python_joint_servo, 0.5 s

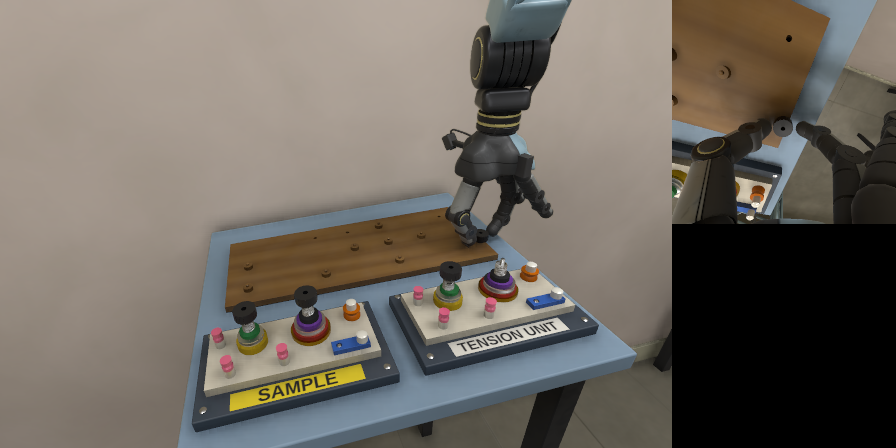R joints 25 33 -14 115 15 32 58, 533 -350 35, 1 0 -100, -30 -95 0, 32, tips 0 -29 176, 30 125 157, 0 27 178, -30 122 159. Torso joints 524. Base. Camera 307 201 382, 64 -59 -50, -71 -70 -8
arm.servo_j([0.436, 0.584, -0.247, 2.015, 0.257, 0.565, 1.014])
arm.gripper.move(0.032)
arm.move_thumb(0.000, -0.029, 0.176)
arm.move_index(0.030, 0.125, 0.157)
arm.move_middle(0.000, 0.027, 0.178)
arm.move_ring(-0.030, 0.122, 0.159)
torso.move(0.524)
base.move(0.000, 0.000, 0.000)

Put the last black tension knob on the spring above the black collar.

arm.servo_j([0.437, 0.584, -0.247, 2.016, 0.257, 0.563, 1.013])
arm.gripper.move(0.008)
arm.move_thumb(0.000, -0.018, 0.176)
arm.move_index(0.030, 0.126, 0.156)
arm.move_middle(0.000, 0.016, 0.178)
arm.move_ring(-0.030, 0.124, 0.157)
